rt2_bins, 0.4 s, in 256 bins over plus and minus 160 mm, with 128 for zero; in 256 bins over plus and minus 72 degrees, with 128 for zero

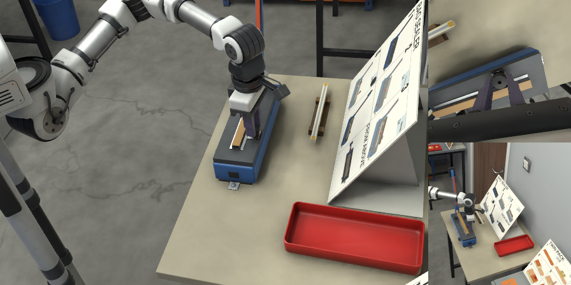R 649 -225 99, 0 0 -100, -82 -58 0, 25. Base. Camera 224 -1037 941, 27 67 -69, 86 -48 -14

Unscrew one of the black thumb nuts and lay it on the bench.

0 128 128 129 128 127 219 219 128 128 128
